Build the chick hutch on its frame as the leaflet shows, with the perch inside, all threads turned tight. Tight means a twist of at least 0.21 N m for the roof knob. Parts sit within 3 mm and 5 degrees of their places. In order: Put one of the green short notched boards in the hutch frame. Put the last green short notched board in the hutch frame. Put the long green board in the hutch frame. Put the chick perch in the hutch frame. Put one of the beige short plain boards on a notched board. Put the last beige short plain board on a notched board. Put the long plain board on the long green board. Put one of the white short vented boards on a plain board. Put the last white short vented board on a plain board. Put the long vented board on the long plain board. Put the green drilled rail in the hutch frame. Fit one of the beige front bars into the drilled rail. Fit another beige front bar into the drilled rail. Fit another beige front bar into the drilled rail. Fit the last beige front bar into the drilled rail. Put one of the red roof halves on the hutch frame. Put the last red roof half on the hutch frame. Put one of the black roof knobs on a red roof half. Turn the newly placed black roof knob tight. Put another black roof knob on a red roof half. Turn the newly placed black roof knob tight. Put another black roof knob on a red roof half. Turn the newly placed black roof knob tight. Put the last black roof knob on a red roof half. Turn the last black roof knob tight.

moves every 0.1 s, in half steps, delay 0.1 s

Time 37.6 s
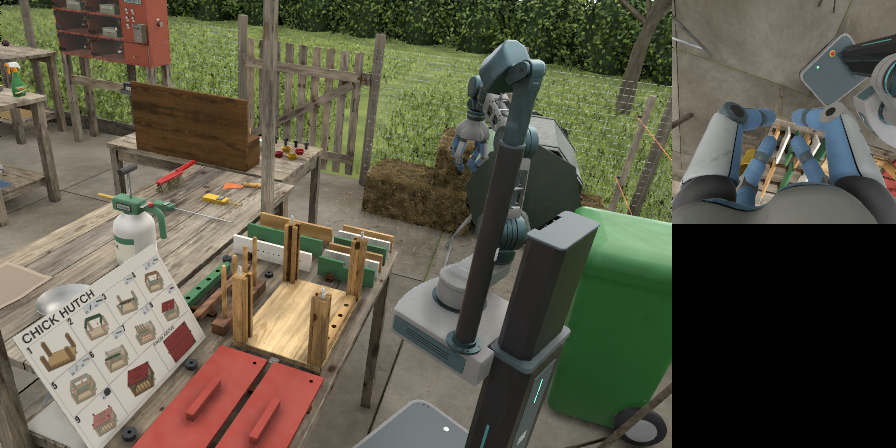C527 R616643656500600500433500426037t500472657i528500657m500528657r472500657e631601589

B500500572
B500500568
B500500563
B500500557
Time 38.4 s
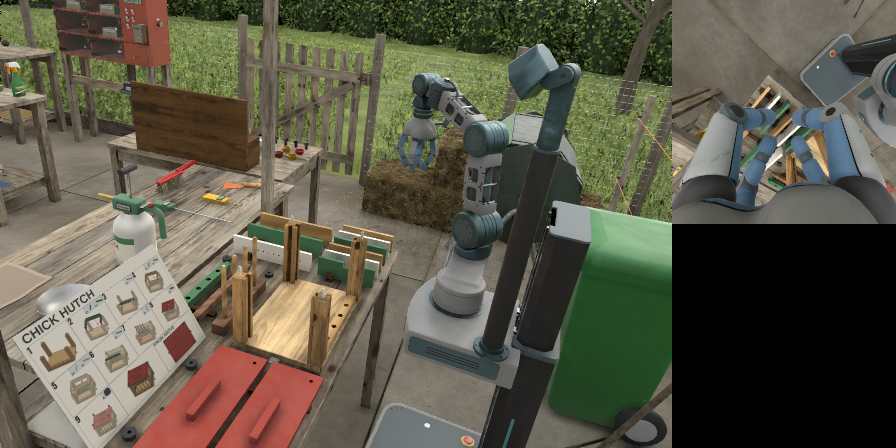C527 R576643648500600500462500407037t500472657i528500657m500528657r472500657e614601591

B500500521
R502498499 B500500513
R503498500
hold
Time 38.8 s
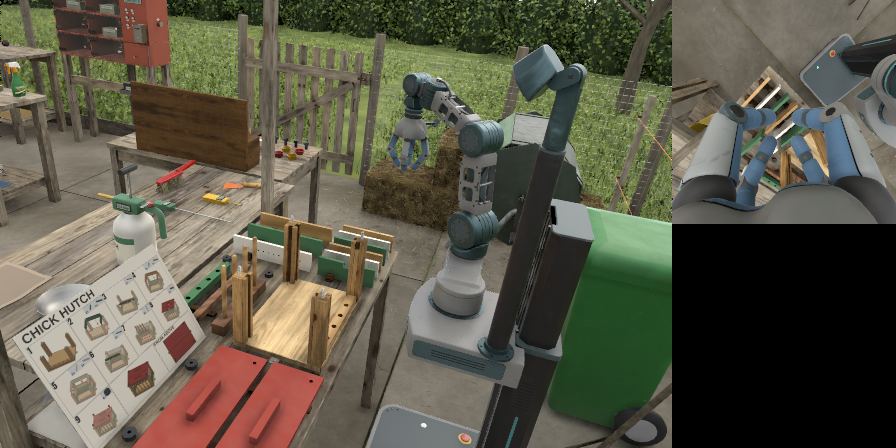C527 R570643646500600500468500405037t500472657i528500657m500528657r472500657e610601590

hold
hold
hold
E507506
E526520
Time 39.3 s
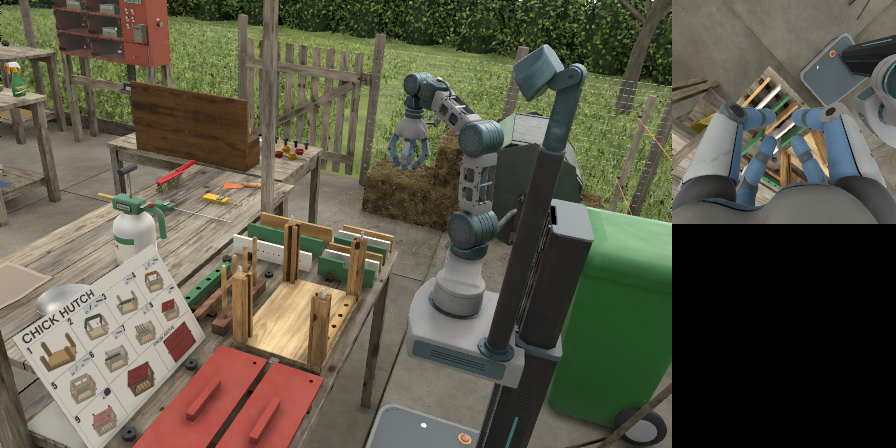C527 R570643646500600500468500405037t500472657i528500657m500528657r472500657e610601590

E545534
E550538
E536528
hold
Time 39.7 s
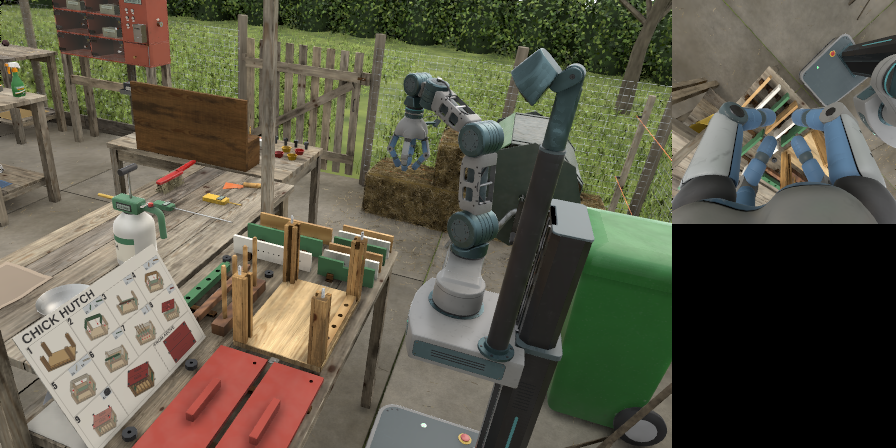C527 R571643646500600500468500405037t500472657i528500657m500528657r472500657e610601590

hold
hold
hold
hold
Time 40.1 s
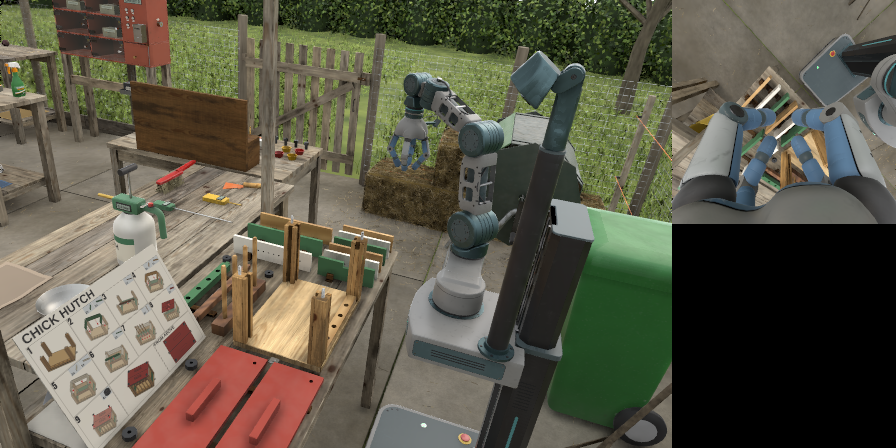C527 R571643646500600500468500405037t500472657i528500657m500528657r472500657e610601590

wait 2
R497502499500502500500
R492506501500508500500
R483512505500518500500
R475518507500528500500e478498501
R468526506500538500500e471498498
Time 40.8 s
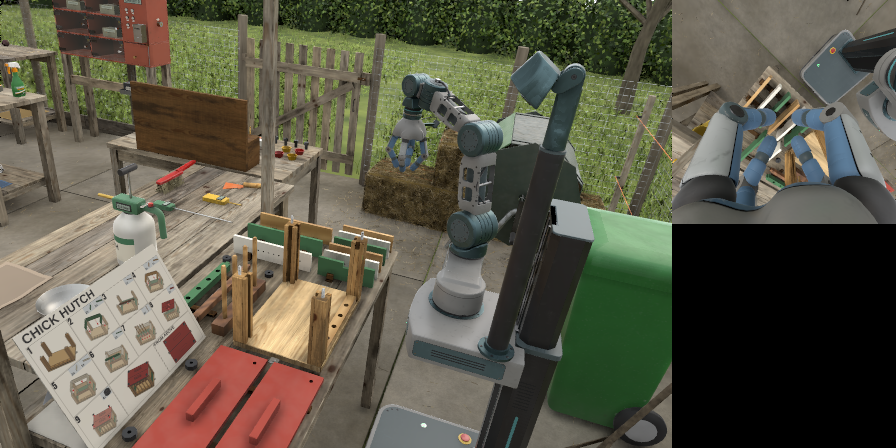C527 R569644647500600500461500408037t500472657i528500657m500528657r472500657e609601591

R460532504500546500500e468498497
R455538502500554500500e463500497
R449542499500562500500e457498493
R445548494500566500500e453498488
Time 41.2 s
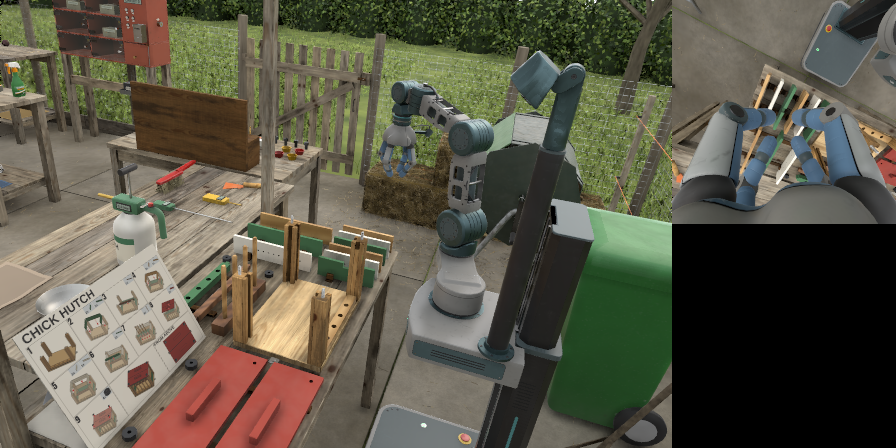C527 R561651648500600500433500426037t500472657i528500657m500528657r472500657e602601591

R442552487502572499500e450498481
R442556478500576500500e447500475
R442558469500578500500e448500471
R446558463500580500500e449500464
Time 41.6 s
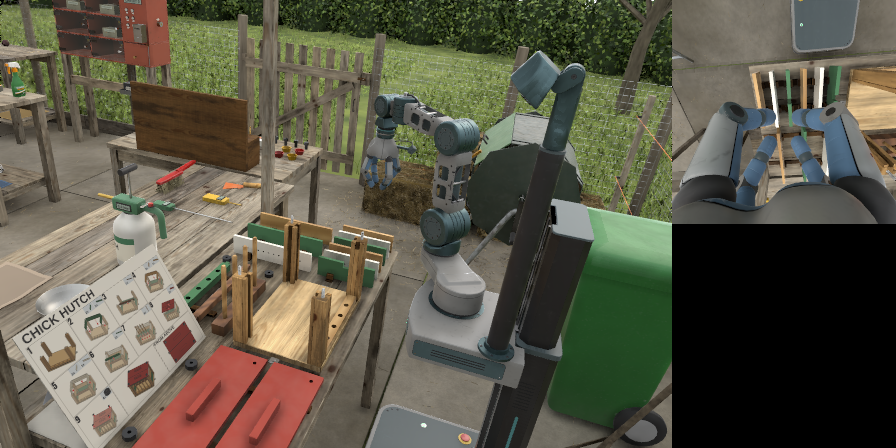C527 R548663645500600500404500471037t500472657i528500657m500528657r472500657e591601587

R449556455500580500500e451498458
R453556449500578500500e454498455
R458554444502576499500e458500451
R465552441502572499500e463500451
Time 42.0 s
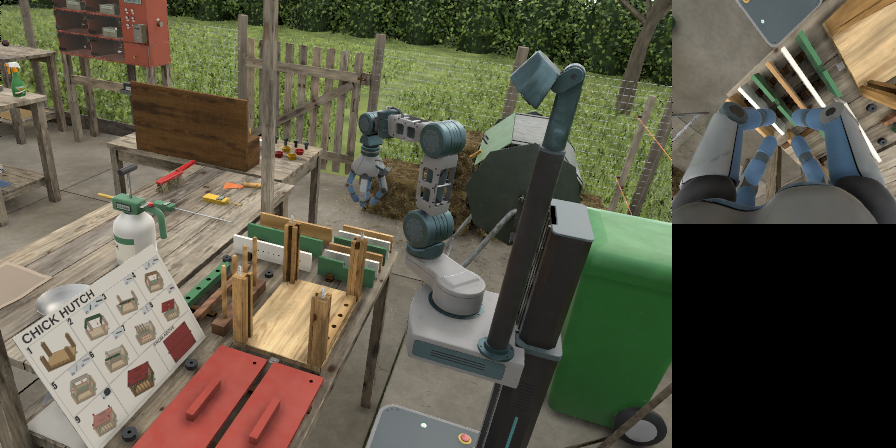C527 R537676636500600500405500530037t500472657i528500657m500528657r472500657e580600579

R471546440500568500500e469500450
R479542444500560500500e473500455
R486538449500552500500e479502459
R489532455500544500500e484500463
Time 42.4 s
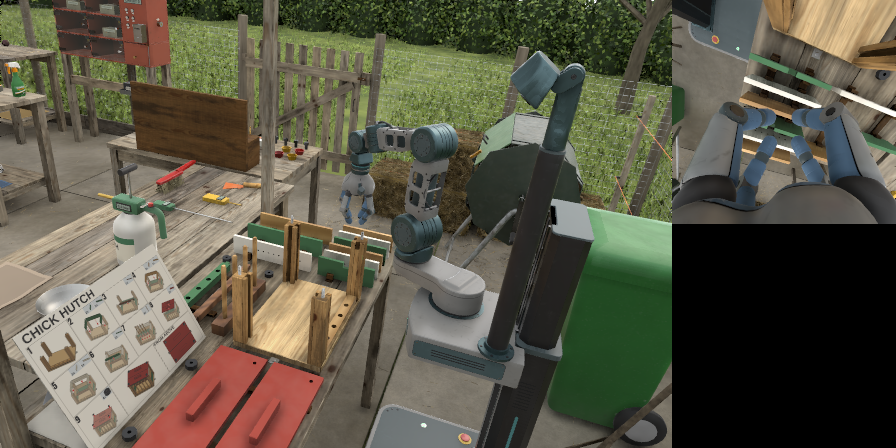C527 R530686623500600500431500573037t500472657i528500657m500528657r472500657e573600568

R492524462500536500500e489500470
R494516472500526500500e492500477
R497510484500516500500e495500485
R499506492500508500500
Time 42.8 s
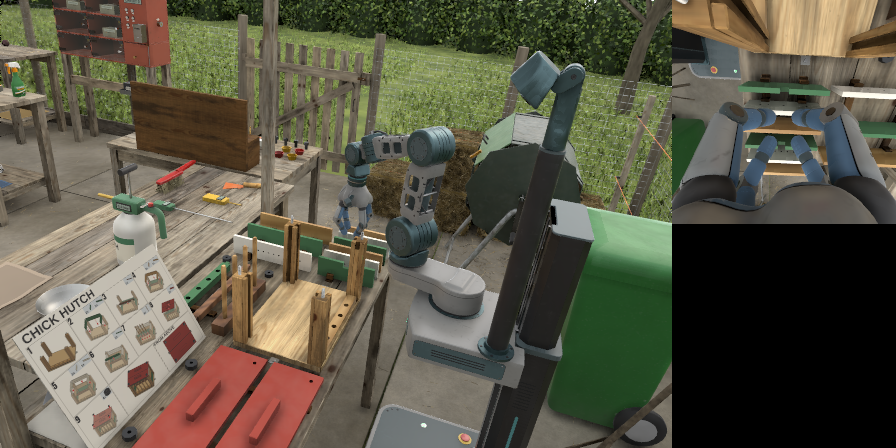C527 R529692614500600500454500589037t500472657i528500657m500528657r472500657e570600562

hold
hold
R499502498
R498516495
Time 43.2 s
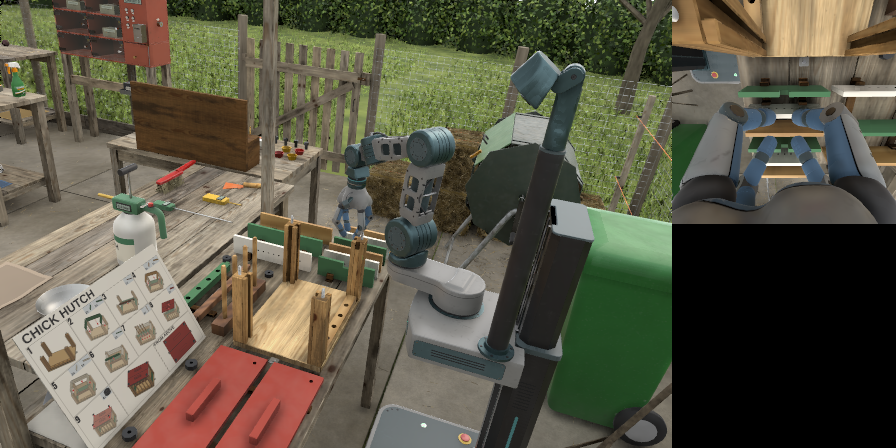C527 R528693613500600500457500590037t500472657i528500657m500528657r472500657e570601561

R496536491
R495562483
R493582479501502502500
R494580481
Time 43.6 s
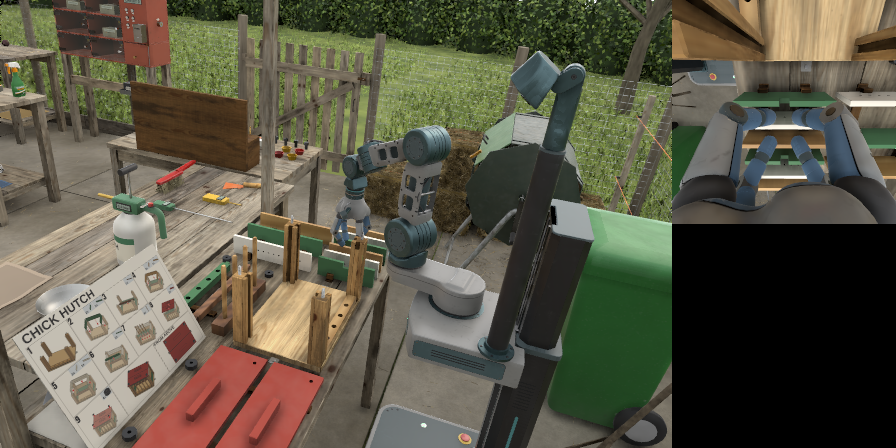C527 R527703611500600500457500590037t500472657i528500657m500528657r472500657e567600563

R496570486
R499564492
R498558496
R500546500
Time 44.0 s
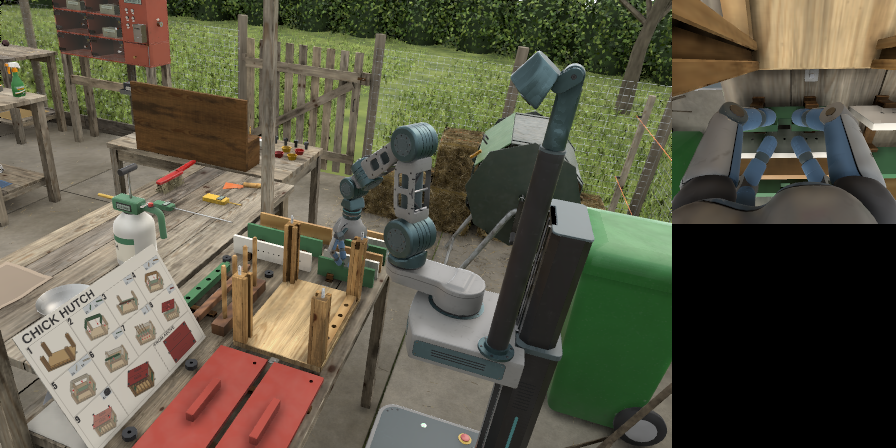C527 R526720608500600500458500591037t500472657i528500657m500528657r472500657e558601571

R502532499
R500516500
hold
R500500500
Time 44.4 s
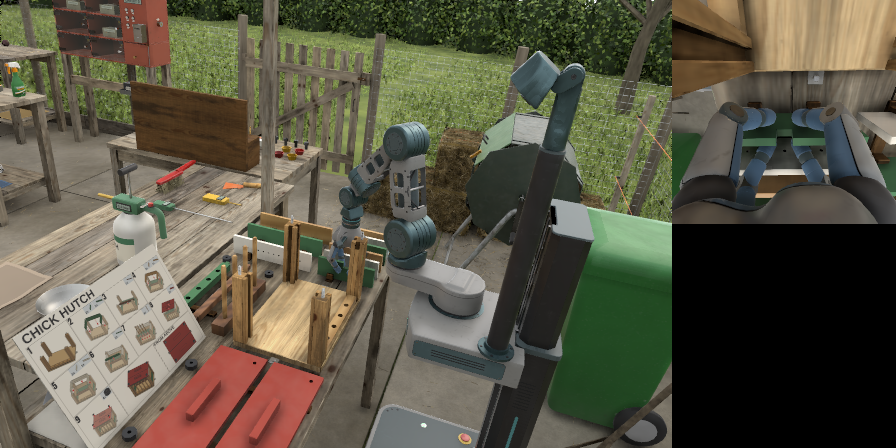C527 R526725608500600500458500591037t500472657i528500657m500528657r472500657e556602575

hold
Rt500506500i494500500m500494500r506500500
Rt500512500i488500500m500488500r512500500
Rt500512500i488500500m500488500r512500500
Rt500506497i490500496m500490496r510500496
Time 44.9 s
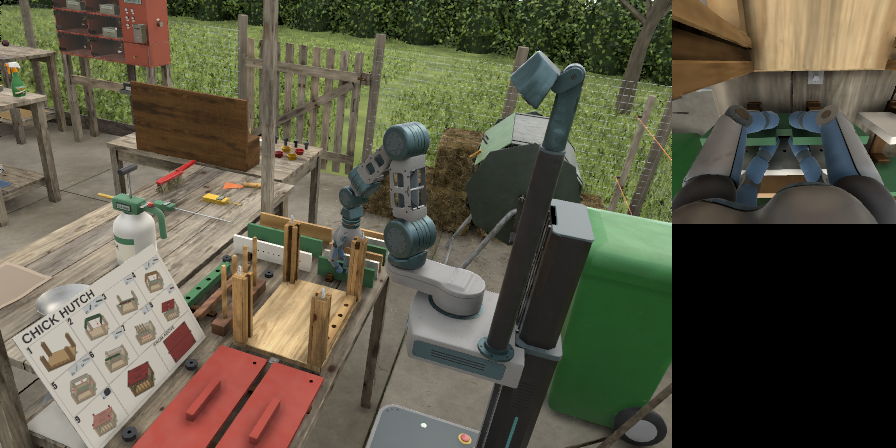C527 R526725608500600500458500591020t500481658i520500658m500520658r480500658e556602574

Rt500511492i480500488m500480488r520500488
Rt500519487i470500478m500469478r531500478
R500496500t500521488i468500478m500468478r532500478
R500476500t500520488i468500478m500468478r532500478
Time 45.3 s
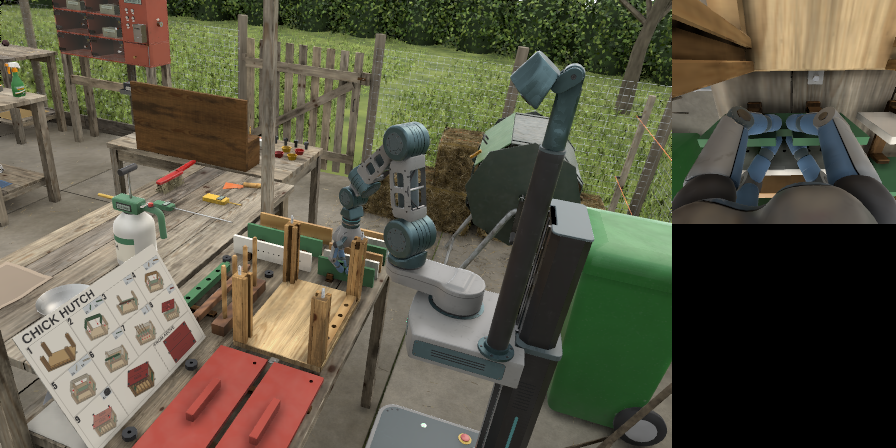C527 R526725608500600500458500591016t500483655i517500656m500517656r483500656e556602575

R500450500t500521487i467500476m500467476r533500476
R500418500
R500394500t500520488
R500382500
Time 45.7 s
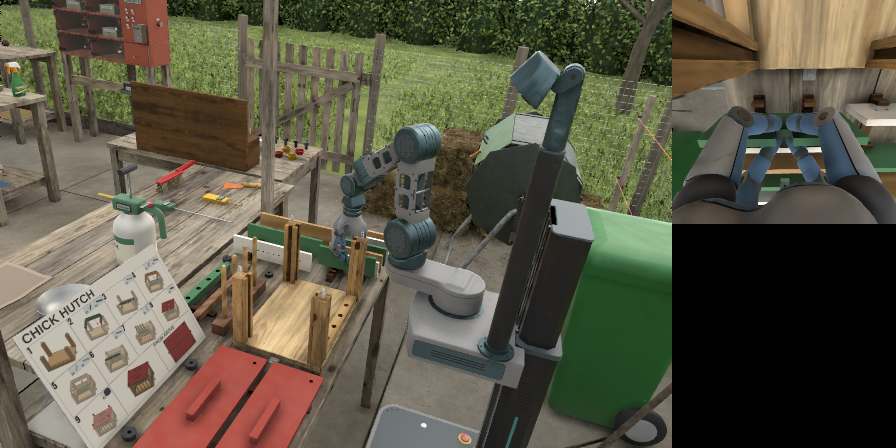C527 R526711608499600501458499591015t500483655i517500656m500517656r483500656e562601567

R500378500
R500378500
R500378500
R499378498501498502500
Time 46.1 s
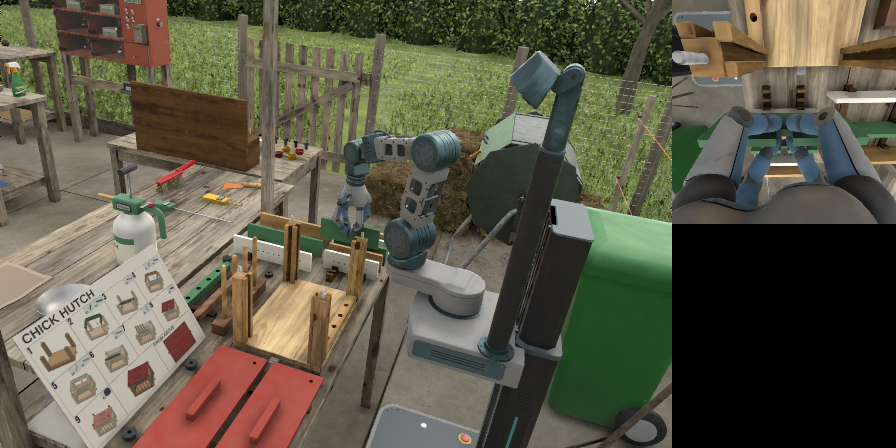C527 R527685608499600501458499591015t500483655i517500656m500517656r483500656e572601555

R497382493507498506500
R489398474512498512500
R475416450514498516500
R461444423510500513500
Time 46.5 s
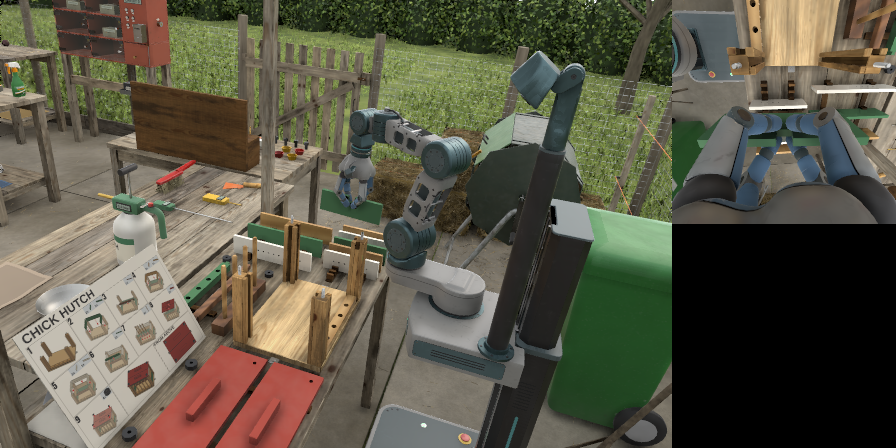C527 R525661604492599507457490590015t500483655i517500656m500517656r483500656e578603548

R451470404502500510500
R446488393498498505500
R446496393495498504500
R442500388495498502500
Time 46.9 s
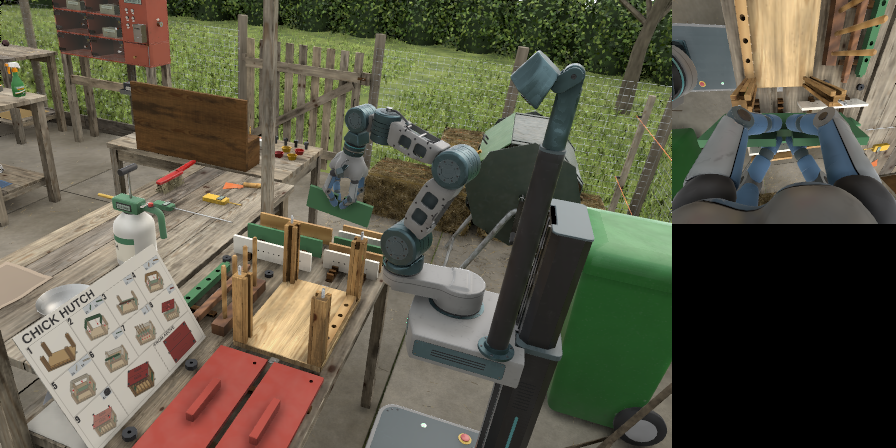C527 R514655584486599509457486589015t500483655i517500656m500517656r483500656e582605539

R444500394494498501500
R446500393493498499500
R444500389493498499500
R444498389493500499500
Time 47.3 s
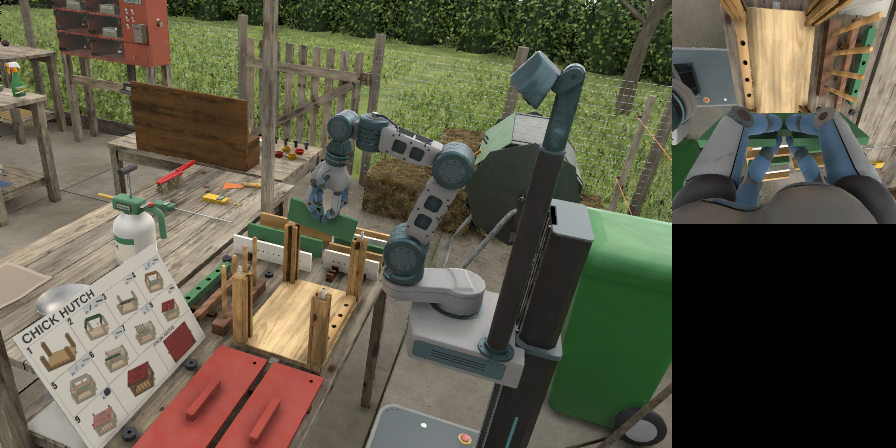C527 R502655560486599505457489589015t500483655i517500656m500517656r483500656e580603537

R445498391495500498500
R445500391495498498500
R444502389495498498500
R446510397496498495500
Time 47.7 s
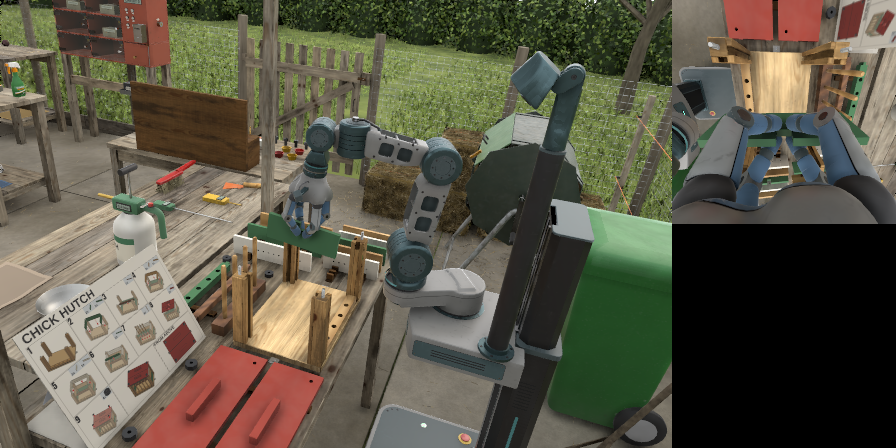C527 R490655535488599501456494590015t500483655i517500656m500517656r483500656e571601536

R449520405499498492500
R460530426499498487500
R474534452500500485500
R487538480
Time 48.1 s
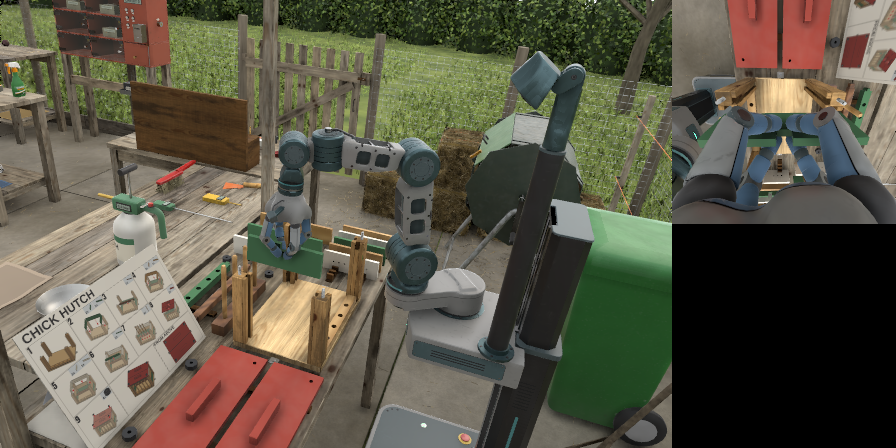C527 R481661517497600500455498589015t500483655i517500656m500517656r483500656e555601531

R493540494499500498500t500519489i467499476r533499476
R498524501
hold
hold
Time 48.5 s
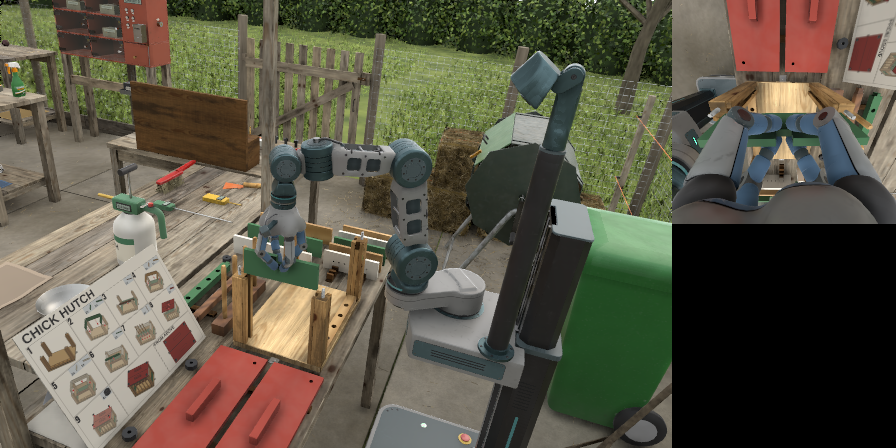C527 R480667515499600500455499589015t500483655i517500656m500517656r483500656e551602529

hold
R501500502
R500500500
hold
hold
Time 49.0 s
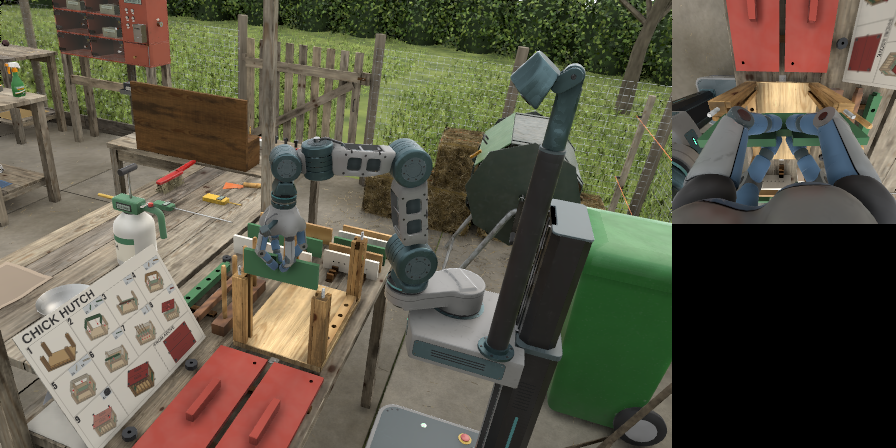C527 R480667515499600500455500589015t500483655i517500656m500517656r483500656e551601530

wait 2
R502504499500502500500
R503508497
R503510497500502500500t500519490i467499476m500466475r533499476
R502510499
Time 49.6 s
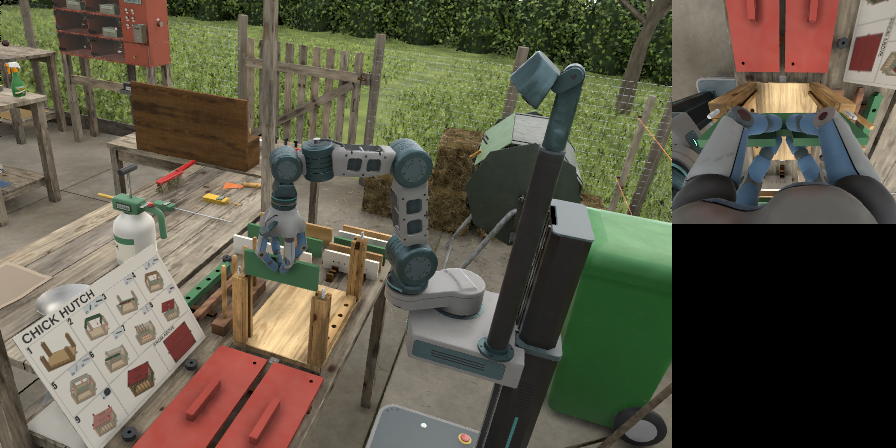C527 R480668515499600500456500590015t500483655i517500656m500517656r483500656e551601529

R500510500
R500510500
R500512500
R500510500
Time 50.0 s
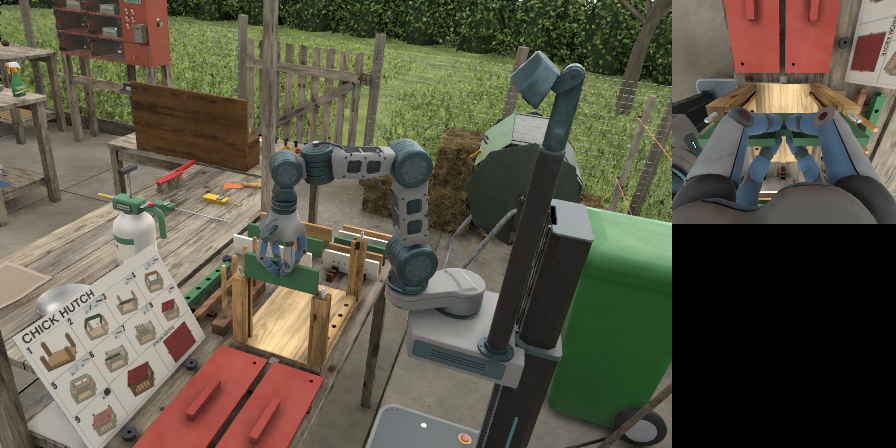C527 R480670514499600500456500590015t500483655i517500656m500517656r483500656e551601529

R500508500
R499504503
R498500501t500519489i467499477r533499476
Ri467499477r533499476
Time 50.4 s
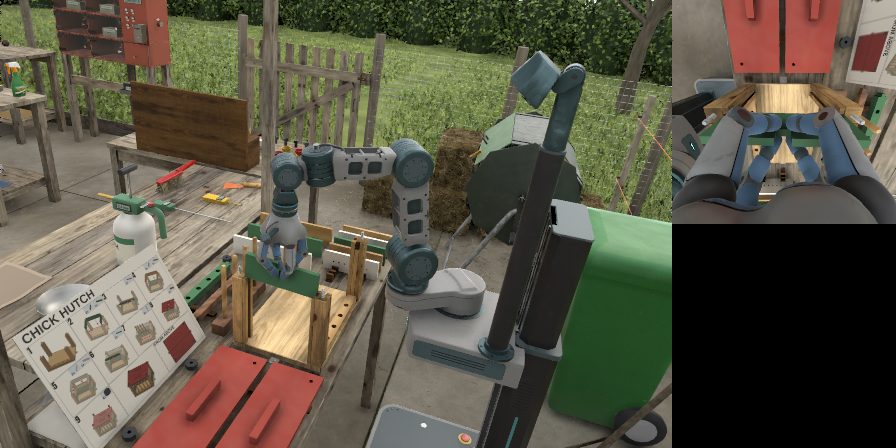C527 R480672514499600500456499590015t500482656i517500656m500517656r483500656e551601529

Ri467499476r533499476
Ri467499476r533499476
Ri467498476r533498476
Ri467498476r533498476
Ri467498476r533498476
Ri467498476r533498476
Ri467498476r533498476
Ri467498476r533498476
Ri467498476r533498476
Ri467498476r533498476
Ri467498476r533498476
R501502502i467498476r533498476
R501506502i467498476r533498476
R501510502i467498476r533498476
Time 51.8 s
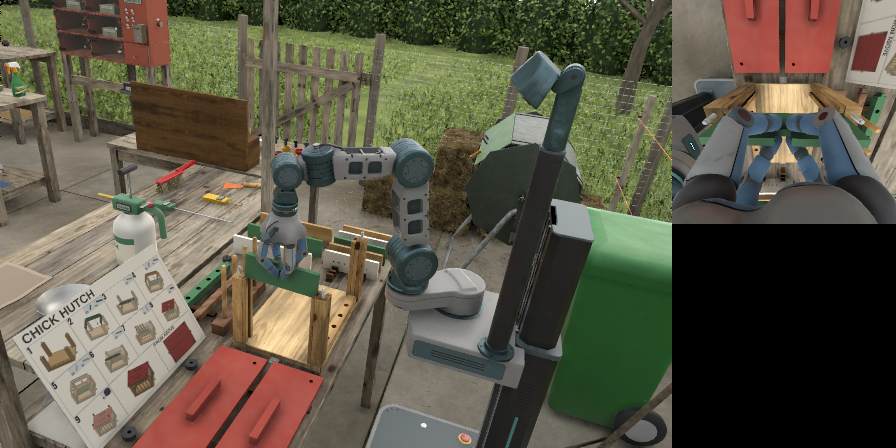C527 R480672514499600500456499590015t500482656i517500656m500517656r483500656e552601529

Ri467498476r533498475
Ri467498476r533498476
Ri467498476r533498476
Ri467498476r533498476
R500502500i467498476r533498476
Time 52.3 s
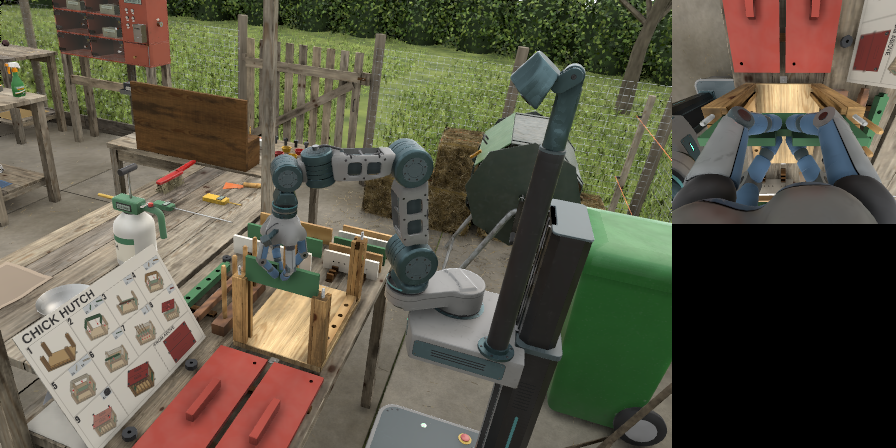C527 R480673515499600500456499590015t500483655i517500656m500517656r483500656e551601529

R500518500i467498476r533498476
R500540500i467498476r533498476
R500560500i467498476r533498476
R500574500i467498476r533498476
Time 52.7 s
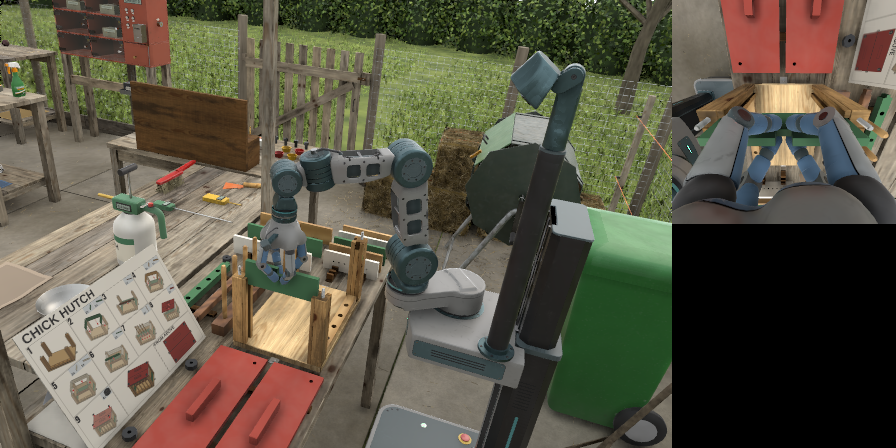C527 R480677515499600500456500590015t500483655i517500656m500517656r483500656e551602529

R500580500i467498476r533498476
R500582500i467497476m501467475r533497476
R500580500i467497476m501467475r533497476
R503580501i467497476m501467475r533497476
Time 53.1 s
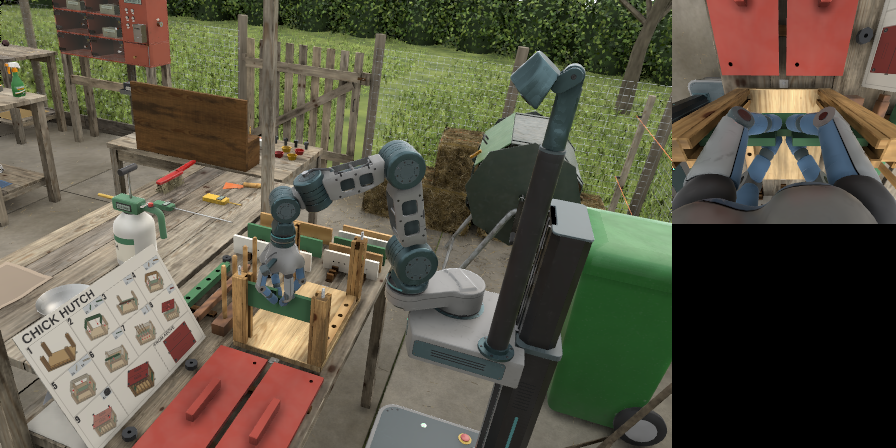C527 R480695514500600500456500590015t500483655i517500656m500517656r483500656e546603528

R503580501i467497476m501467475r533497476
R500578500i467497476m501467475r533497476
R500570500i467497476m501467475r533497476
R500558500i467497476m501467475r533497476
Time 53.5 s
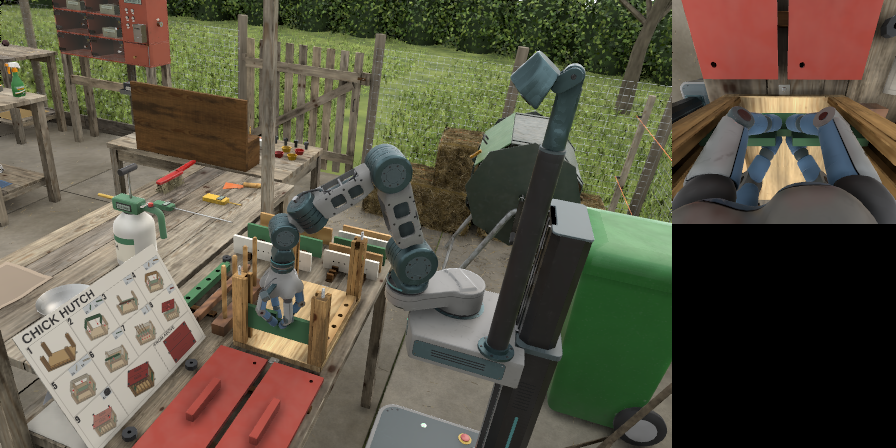C527 R480712515500600500456500590015t500483655i517500656m500517656r483500656e538605527

R500542500i467497476m501467475r533497476
R501526502i467497476m501467475r533497476
R501512502i467497476m501467475r533497476
Ri467497476m501467475r533497476
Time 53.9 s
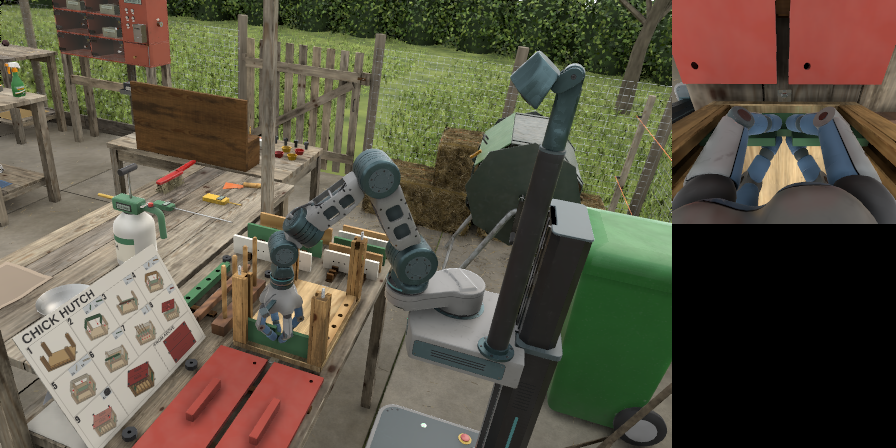C527 R480722515499600500456500590015t500483655i517500656m500517656r483500656e533608525

Ri467497476m501467475r533497476
Ri467497476m501467475r533497476
Rt500515492i472498482m501472482r527498482
Rt500506497i489499494m500489494r511499494
Rt500499500i501500500m500501500r499500500
Rt500497500i503500500m500503500r497500500
Rt500495500i504500500m500504500r496500500
Rt500491500i509500500m500509500r491500500
